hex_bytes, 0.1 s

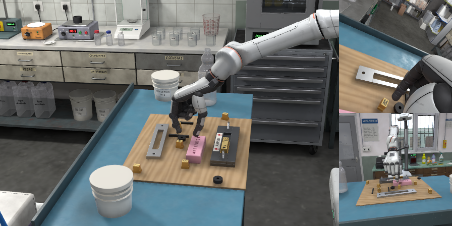R 34 720 1395, -5 99 -9, -89 -1 45, 23, tips 21 35 177, 22 98 178, 9 61 105, -14 57 94, -31 56 84. Base. Camera 795, -2 43 90, 100 4 0

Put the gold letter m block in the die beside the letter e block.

82284681D80A802829D58800800800800800800800800800800800800800800800800800800
